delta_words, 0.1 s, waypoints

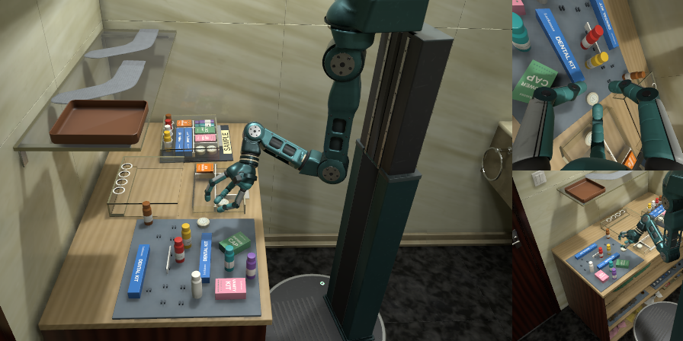R -92 868 1076, -65 72 -25, -58 -26 77, 40, tips 0 -28 153, 25 14 153, -24 14 153. Base. Camera 1014, 2 57 82, 100 -4 0

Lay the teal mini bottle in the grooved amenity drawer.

R right 30 near 80 tipnear 16 cw 16 tipright 27t500500500i500500500m500500500 B500500500
